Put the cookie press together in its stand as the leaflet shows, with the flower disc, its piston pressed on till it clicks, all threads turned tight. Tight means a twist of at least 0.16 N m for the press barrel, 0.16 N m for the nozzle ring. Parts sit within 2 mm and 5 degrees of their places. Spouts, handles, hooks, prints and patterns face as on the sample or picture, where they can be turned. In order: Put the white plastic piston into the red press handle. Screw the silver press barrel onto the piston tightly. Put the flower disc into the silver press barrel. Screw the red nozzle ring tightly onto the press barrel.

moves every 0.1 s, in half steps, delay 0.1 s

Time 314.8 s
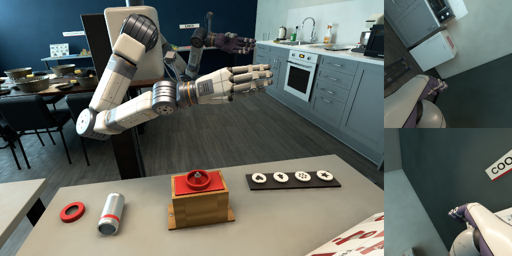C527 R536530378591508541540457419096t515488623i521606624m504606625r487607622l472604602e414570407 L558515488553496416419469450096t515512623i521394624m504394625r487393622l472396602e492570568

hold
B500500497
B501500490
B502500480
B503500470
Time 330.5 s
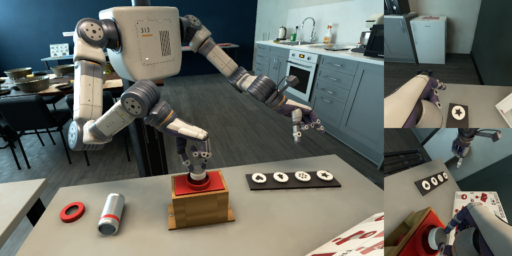C527 R501581357510596473598496520008t515530625i515563626m506543574r490540566l479539559e411575397 L594584394526580446410500456072t515512623i515394624m506457574r490460566l479461560e557560491

R502498496529520508500t500501499i500498499m500501500r501500500l500501500
R502498496529518508500t500501500i500502500r500500501l500500501
R502498496525516508500m500500501r500500501l500500501
R500500496519512506500
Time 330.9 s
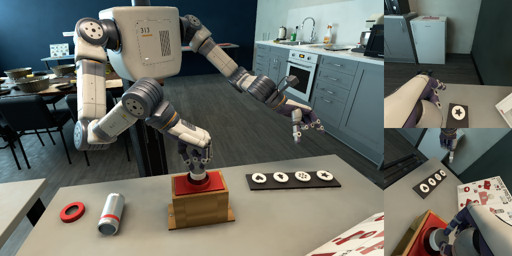C527 R501580357502600493600499506005t515532624i516560625m506544574r490540566l479539560e417574394 L594584394527580446410500456072t515512623i515394624m506457574r490460566l479461560e557560491

R500504498510506503500
R500512500
R500518500
R500524500t500501500
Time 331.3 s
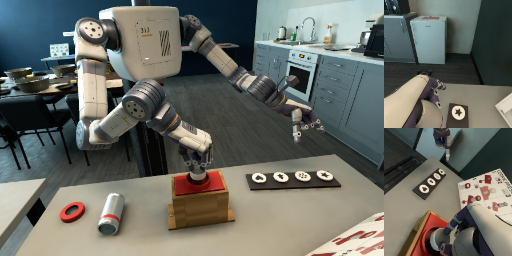C527 R501581357500600499600500502005t515532624i516561625m506544575r490540567l478539560e419573393 L594584394527580446410500456072t515512623i515394624m506457574r490460566l479461560e557560491

R500532500t501507498i501495499m500500498r500500498l501500498
R498540500m500500497r500500497l501500497
R498542500502500504500t501508498m500500497r500500497
Rm500500497r500500497l500501498
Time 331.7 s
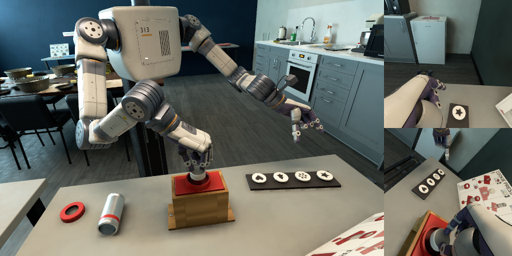C527 R501581357501600498600499502005t515531624i516560625m506544573r490540564l479539558e418573394 L593583395527579445410500456072t515512623i515394624m506457574r490460566l479461560e557560491

Rr500501498
Rm500500498
hold
R500530500
R500512500
R498490500t501505499i500499500e506498499
R496466500498498502500t500490501i499513502m500500502r500500502l500499501
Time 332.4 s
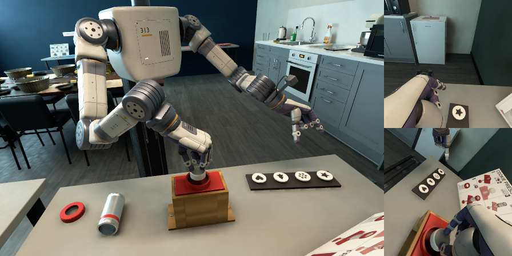C527 R501581357500600499600500502005t515531624i516560625m507544570r490541562l479540556e419573393 L593584394527580446410500456072t515512623i515394624m506457574r490460566l479461560e557560491

R482444504490498499500t500470502i499531502l500499503
R454436506484498499500t500466501i499533500m500500502
R426458504482498500500m500500502r500500502
R408494504482496500500m500500503
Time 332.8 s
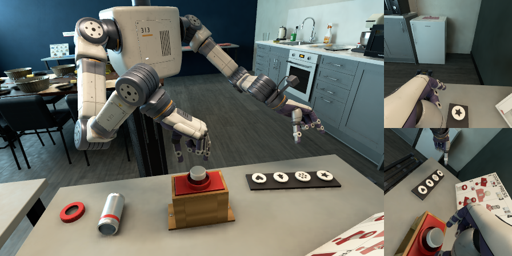C527 R496572358500600494600500503040t515509626i515586627m507544571r490541564l478539559e417571391 L594584394526580446410500456072t515512623i515394624m506457574r490460566l479461560e557560491

R400526505482496500500e397520543
R400544509480496500500r500499501e393522561
R405552510480496500500
R409558512480498500500
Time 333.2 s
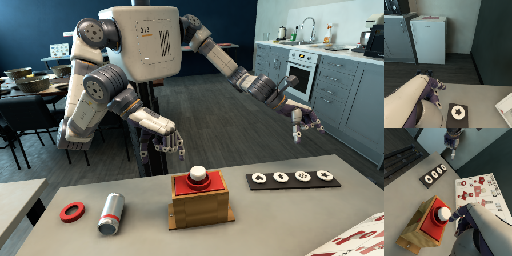C527 R477574358501598480600500505055t515499625i515594625m507544574r490541566l478539559e398575399 L594584394526580446410500456072t515512623i515394624m506457574r490460566l479461560e557560491

R411562512480498500500
R413564514480496500500e409498604
R415566515480496500500
R417568519480498498500
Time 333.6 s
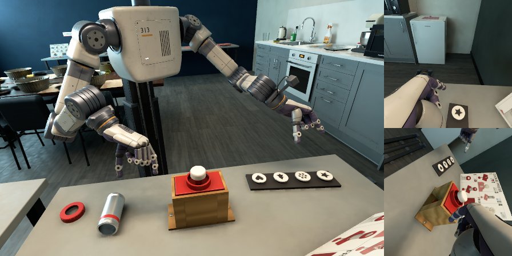C527 R458587360502594465600500507055t515499625i515594625m507544574r490540566l478539559e376575418 L594584394526580446410500456072t515512623i515394624m506457574r490460566l479461560e557560491

R418568525482498498500
R422564529482498500500
R434554530484498499500e462470598
R450542528486498499500
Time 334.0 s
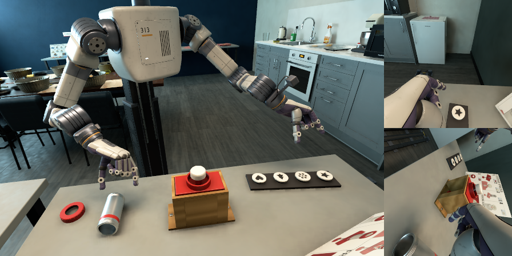C527 R441600364504588453600500509055t515499625i515594625m507544574r490540566l478539559e362570442 L594584394526580446410500456072t515512623i515394624m506457574r490460566l479461560e557560491

R471524519
R487512509
hold
hold
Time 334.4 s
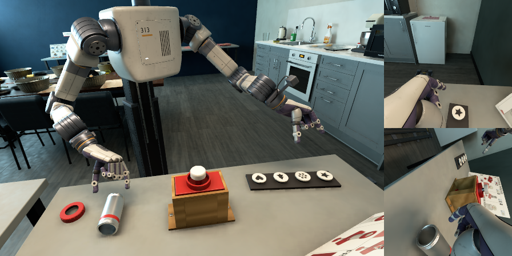C527 R433606369505585447599500510055t515499625i515594625m507544574r490540566l479539559e358566453 L594584394526580446410500456072t515512623i515394624m506457574r490460566l479461560e557560491

hold
hold
Rt500498500i502504500m499501511
Rt500494500i506508500m498513534
Rt500491499i507510499m499543547
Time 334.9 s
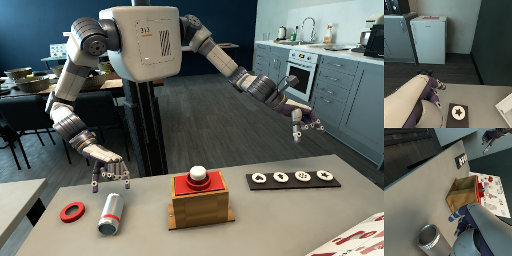C527 R433606369505585447599500510058t515498625i516597625m506544582r490540566l479539559e358566453 L594584394527580446410500456072t515512623i515394624m506457574r490460566l479461560e557560491

Rt500492498i506507499m501557536
Rm502546515
R500500500498500500500i502501500m501525502
hold
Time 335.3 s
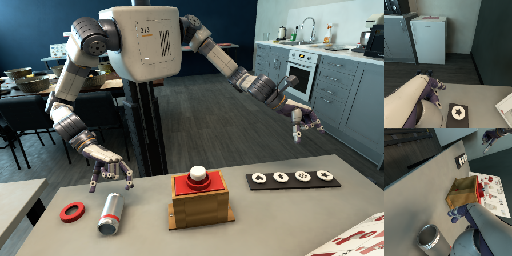C527 R433606369505585447599500510096t515489623i523606624m506601626r490540566l479539559e358566453 L594584394526580446410500456072t515512623i515394624m506457574r490460566l479461560e557560491

hold
hold
R503514492t500511501i500491501m500491499
R505528484i500488501m500488499
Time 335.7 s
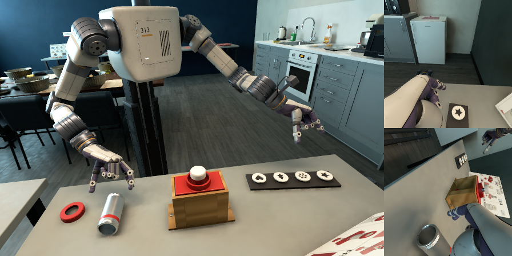C527 R434606368505584447599500510096t515489623i524606624m506606626r490540566l479539559e358566453 L594584394526580446410500456072t515512623i515394624m506457574r490460566l479461560e557560491

R504534480i500494500m500490500
R502530480t500504501m500499501
R500528482t500501500i500499500m500499500
R503526484
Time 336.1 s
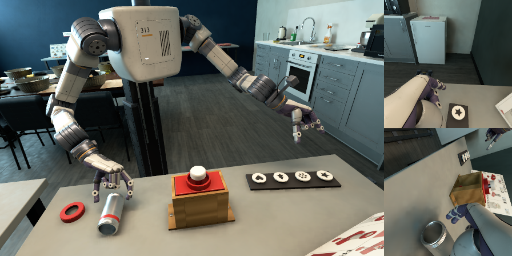C527 R434613364505584447599501510082t515500624i524597625m506596626r490540566l479539559e359568450 L594584394527580446410500456072t515512623i515394624m506457574r490460566l479461560e557560491

R503524486e511508491
R501520488t500507500i500494500m500494500e509508493
R501512492t500514500i500487500m500488500e505506494
R500506496t500514500i500488500m500488500e502502496
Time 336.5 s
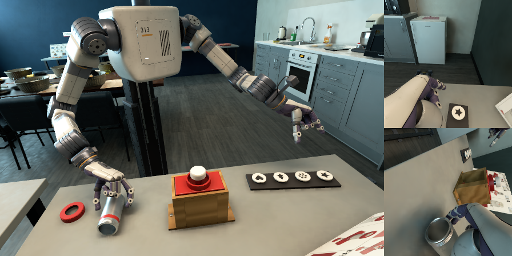C527 R435618361505585447599500510067t515506624i524588625m506589625r490540566l479539559e361570447 L594584394526580446410500456072t515512623i515394624m506457574r490460566l479461560e557560491

Rt500512500i500488500m500488500e500500498
Rt500500501i500497500m500496500
Rt501512499i499494500m500494499r500500499l500500499
Rt502532493i499486498m500487497r500500497l501500498
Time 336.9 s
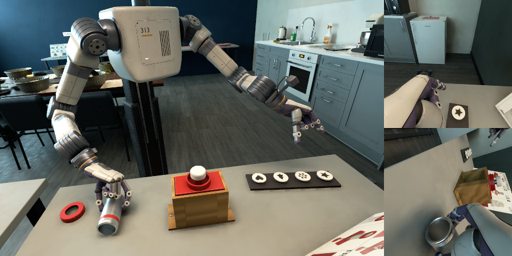C527 R435618361505584447599500510052t515513625i524580625m506580625r490540566l478539559e361570447 L594584394526580446410500456072t515512623i515394624m506457574r490460566l479461560e557560491

Rt504548483i498477495m500479494l501500497
Ri498476495m500478493r500500497
R502496500502500500500t505547481i497472493m499474492r500500497l501500497
R512478499r500500497
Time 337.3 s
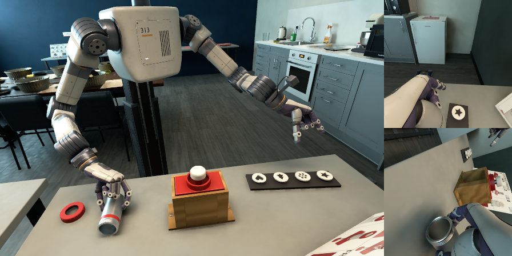C527 R435618361505585447599500510047t515517624i524579625m507580625r490540563l479539556e361570447 L594584394526580446410500456072t515512623i515394624m506457574r490460566l479461560e557560491

R524458498504504500500t505545483i498474494m499476493r500500497l500501498
R534444497514512501500t504540486i499478495m500479494r500500497l500500498
R540436495522518500500t502535489i499481496m500482495l500500498e541530460
R542436492528522500500t501529492i498484497m500485496r499501498l500501498e550532452
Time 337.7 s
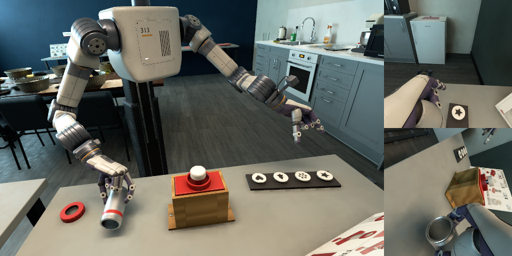C527 R440609361502588453600500505047t516517625i524579625m506579625r491540559l479539553e364572444 L594584394527580446410500456072t515512623i515394624m506457574r490460566l479461560e557560491

R540444493530526499500t501525494i498486498m500488497
R538450493530526497500t501522495i499488498m500489497
R538450495530524497500r500501499l500501499
R538450495530524495500t501527494i499485498m500487497
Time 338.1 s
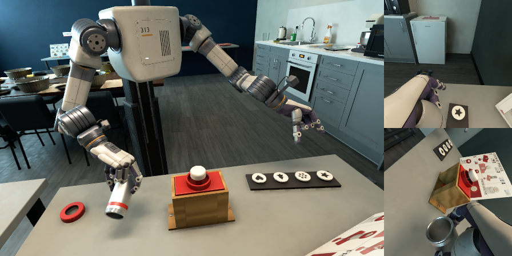C527 R448598360497596473599500487048t516516624i524578625m506579625r490540557l479541552e374577433 L594584394527580446410500456072t515512623i515394624m506457574r490460566l479461560e557560491

R538452493528524494500t502535490i498482496m500483495r500502499
R540452493529524491500t503540487i498479496m499481494
R538454493529524491500t504541486m499480494
R538454493527524490500r500501499e562508456
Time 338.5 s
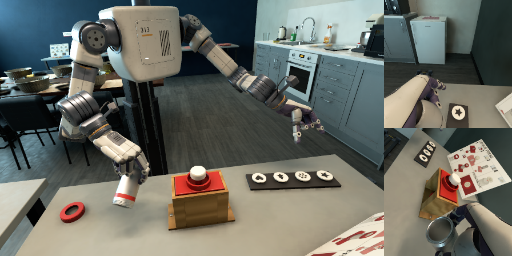C527 R456588360499600494595500470047t515516624i524578625m506579625r490542556l478541551e385580421 L594584394527580446410500456072t515512623i515394624m506457574r490460566l479461560e557560491

R540454495527524490500t504540487
R540454495527524488500t503538488m500481495
R538454493525526486500t503535489i498481496m500483495
R538456493525526486500t503533491i498483497m500484496e531492467
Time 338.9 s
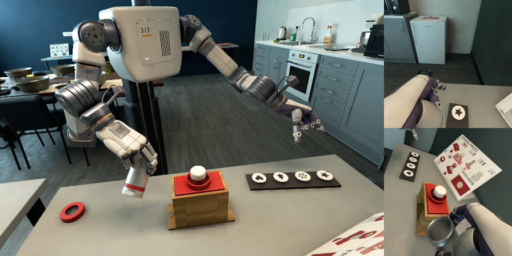C527 R464578359508599514588500453047t515516624i524578625m506579625r490543556l478541551e397581412 L594584394527580446410500456072t515512623i515394624m506457574r490460566l479461560e557560491

R540456495525524484500t503531492i498484497m499485496e523490468
R540458495525524484500t502529493m499486497e524492474
R540460495525524482500t502528493i498485497e518492478
R540460497522524480500m500487497e521496486
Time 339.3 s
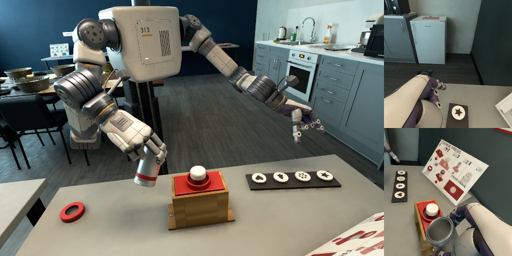C527 R474568358525592530577500436047t515516624i524578625m506579625r490543556l478541551e405579405 L594584394527580446410500456072t515512623i515394624m506457574r490460566l479461560e557560491

R540460497520526478500
R542462496520526478500t503532491i499483497m500485496
R544464496520524478500t503535490i499482497m500483495
R546470496518524478500i499481497
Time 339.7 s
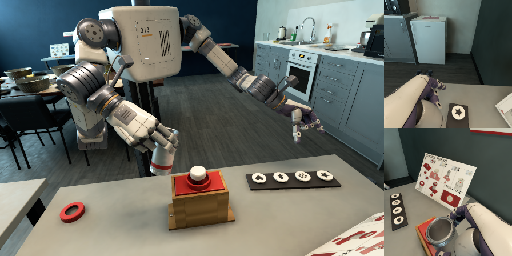C527 R482561358542583536566499425047t515516624i524578625m506579625r490543556l478541551e411580405 L594584394527580446410500456072t515512623i515394624m506457574r490460566l479461560e557560491

R546474496516524477500e534506517
R548482498516524475500e506508518
R548496498516524475500e486508519
R538516499514524475500t503533491i498483497m500484496e479514536
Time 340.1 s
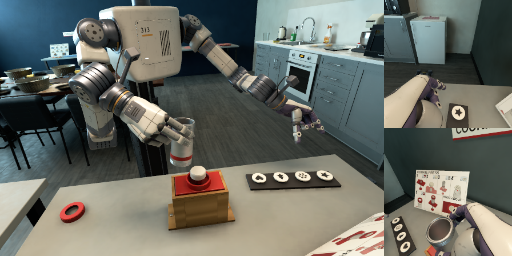C527 R493556357562569537551499414047t515516624i524578626m506579625r490543556l478541551e417581408 L594584394527580446410500456072t515512623i515394624m506457574r490460566l479461560e557560491

R528530500512524475500e478520550
R518534502510518479500t503532492m500485496e480518550
R508528501507514485500e483512540
R502516500e490506521
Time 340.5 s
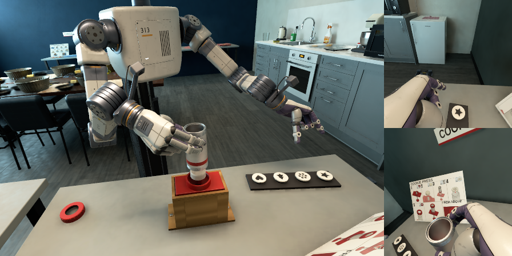C527 R500561357578554531537500407047t515516624i524578626m506579625r490543556l478541551e412585418 L594584394526580446410500456072t515512623i515394624m506457574r490460566l479461560e557560491

Re495502508
hold
R500498500500500500500
R500500502
R500506502500500504500e492498495
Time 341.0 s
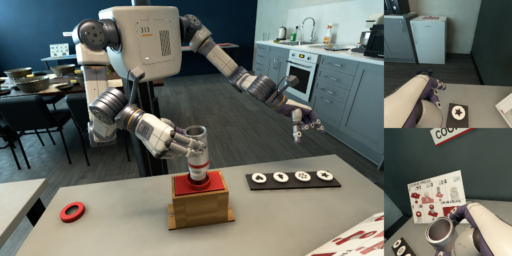C527 R500562357579554530536500407047t515516624i524578626m507579625r490543556l478541551e412585419 L594584394527580446410500456072t515512623i515394624m506457574r490460566l479461560e557560491

R500514504501500508500e481496488
R500524502e469496489
R500534500498500504500e474500500
R500538500e483502512
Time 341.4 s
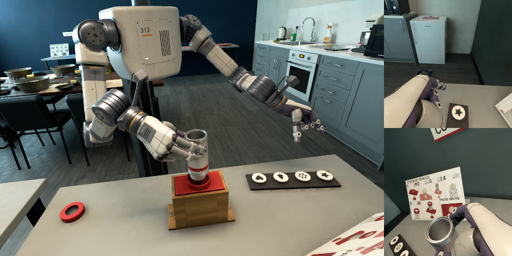C527 R500566357577556531536501407047t515516624i524578626m507579625r490543556l478541551e408584417 L594584394526580446410500456072t515512623i515394624m506457574r490460566l479461560e557560491

R500536500500500500500
R500530502
R500520500500502500500
R500512502500508500500e495502512
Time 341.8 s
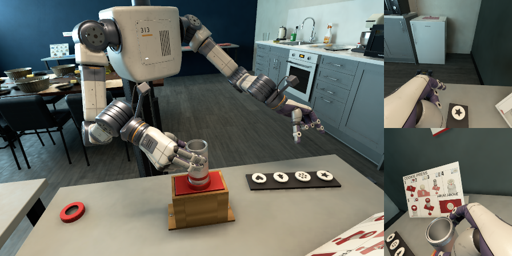C527 R500573357577557530536501407047t515516624i524578626m507579625r490543556l478541551e405585420 L594584394526580446410500456072t515512623i515394624m506457574r490460566l479461560e557560491

R498504502500514500500e493504517
R498502504500522500500e496504522
R501502506500530502500e499506530
R501502506500532500500e501506532
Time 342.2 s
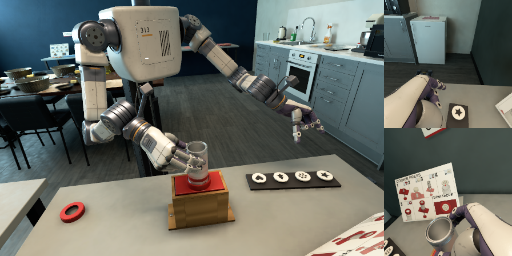C527 R500574357580557520524501403047t516516624i524578626m507579625r490543556l478541551e404586424 L594584394526580446410500456072t515512623i515394624m506457574r490460566l479461560e557560491

R501502506500530500500e507506532
R500502504500524500500e508506527
R500502504500518500500e508504519
hold
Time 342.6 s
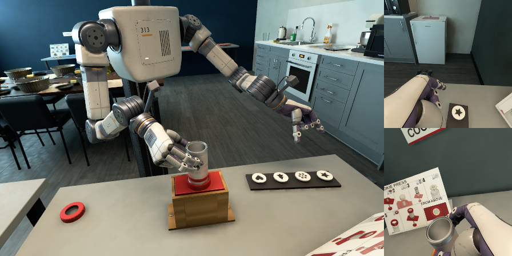C527 R500574358582557503503501400047t516516624i524578626m507579625r490543556l478541551e405587431 L594584394526580446410500456072t515512623i515394624m506457574r490460566l479461560e557560491

hold
hold
R502500500t501517497i499492499m499492498e495498494
Rt499500500i500500501m500499500e491496489
Rt500498500i500502500m500502500
